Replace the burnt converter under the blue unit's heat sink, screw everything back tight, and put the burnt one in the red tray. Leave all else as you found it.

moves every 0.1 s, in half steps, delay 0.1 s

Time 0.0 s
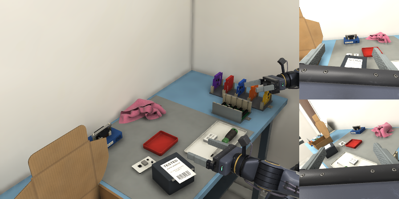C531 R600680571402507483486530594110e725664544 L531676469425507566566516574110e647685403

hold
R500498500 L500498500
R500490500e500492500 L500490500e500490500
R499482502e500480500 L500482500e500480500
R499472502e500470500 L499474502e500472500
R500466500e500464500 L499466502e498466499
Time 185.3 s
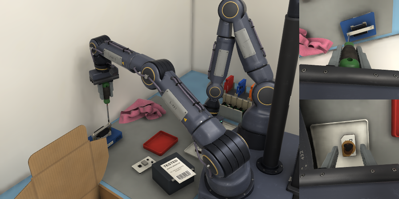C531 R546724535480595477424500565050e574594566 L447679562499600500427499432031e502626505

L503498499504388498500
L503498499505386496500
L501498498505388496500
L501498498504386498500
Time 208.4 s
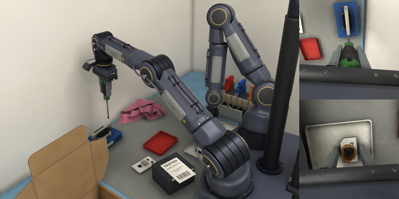C531 R545731533480595477424500565037e564599567 L446675562493600501434495575031e501621501

hold
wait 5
R501482498
R498462499
R485446503
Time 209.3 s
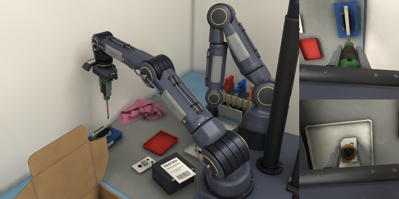C531 R545728533480595477424500565036e569596565 L446675562493600501434495575031e501621501

R467444509
R440464516500498500500
R415486523
R404498526
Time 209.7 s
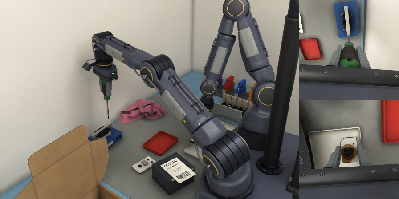C531 R536719536480595477424500564036e575593564 L446675562493600501434494575031e501621501

R402498527
R407498525e459528516
R408498523501498503500
R412502525
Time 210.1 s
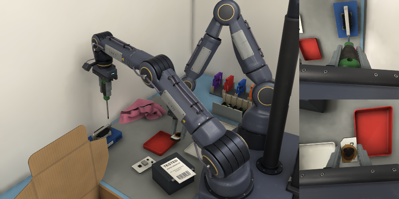C531 R515719542481595476423500564036e566598567 L446675562493600501434494575031e501621501

R424510521
R454522513500500500500
R482528503
R497520501
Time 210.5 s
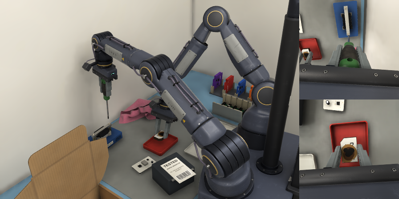C531 R501723545481595476423500564036e558604568 L446675562493600501434495575031e501621501

hold
hold
hold
hold
R502512497
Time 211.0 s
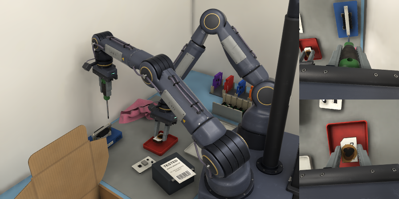C531 R501725546480595476423500564036e557605569 L446675562493600501434494575031e501621501

R502526497
R502530497
R501520498
R502510497
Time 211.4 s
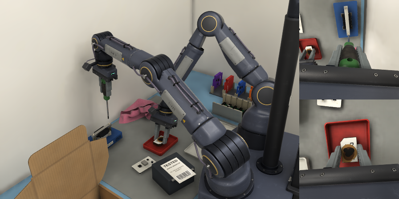C531 R501730545480595476423500564036e554608569 L446675562493600501434495575031e501621501

R501502498
hold
hold
R501498498500500500514 L501498498501454498500
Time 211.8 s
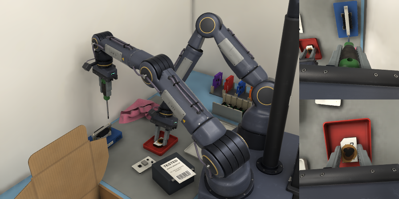C531 R501731545480595476423500564036e554609569 L446675562493600501434494575031e501621501

R503496499 L501498498505408496500
R505478503 L502500497505390496500
R509456508502500501500 L503498495505388496500
R515442511506494501500 L505498496505388496500
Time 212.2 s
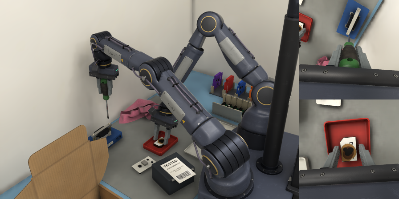C531 R502726546480595477423499564050e557605569 L446675562496600500401496511031e500624503

R516442509513488501500 L506498497505396496500
R513450505522480501500 L517496494505426496500
R513464498527476502500e515468453 L532494488505462496500
R512470495529474503500 L553490484507474495500
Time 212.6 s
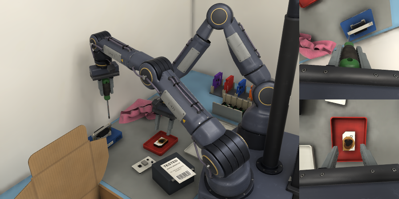C531 R504716548481597488415490552050e563596561 L449675561499600501410499457031e502620501

R511472497529474503500 L567490480508470493500
R509472496529474503500 L576490477509466492500
R508472498529474503500 L576490477509466492500e550434462
R508470498530474504500 L576490477510466490500e551440460
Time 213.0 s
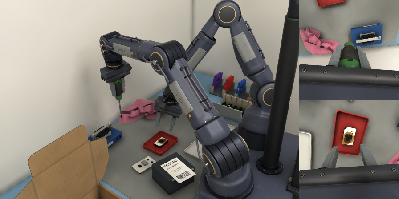C531 R506710547480598505407479531050e566591549 L464673557503600509423508437031e513603493

R508470498530474504500 L573490477509466492500
R507470495530474501500 L573490477509466492500
R507470495530474501500 L574490480509466492500
R509468496530474504500 L574488480509464492500
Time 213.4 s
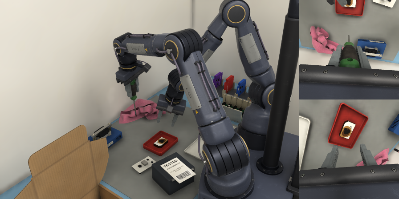C531 R508704547476595521404473507050e570587538 L480671553506598517442517421031e523592483

R509468496530474504500 L571488481509466492500
R507470495529474503500 L558492483508474493500
R506470497529474503500 L539494488506482494500
R506468497529474503500 L522496494504490498500
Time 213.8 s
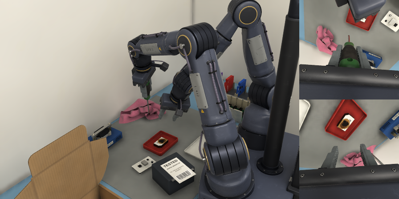C531 R509697546467588535406472482050e576584528 L492670550506597525460525412031e530586475

R507468495529476503500
R506468494529474503500
R506468494530474504500
R507468495529474503500 L501498498
